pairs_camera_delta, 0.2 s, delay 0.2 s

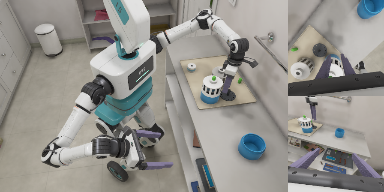R 76 214 859, 86 15 50, 28 67 -68, 128. L 435 -43 1131, 5 69 72, -52 63 -57, 37. Base. Camera 964, -5 -69 -72

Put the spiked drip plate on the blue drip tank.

R: position x=+66 y=+8 z=+25 rotation rx=+0.8 ry=+0.3 rz=+0.2 | L: position x=+22 y=-9 z=+30 rotation rx=-0.1 ry=-0.6 rz=-0.7
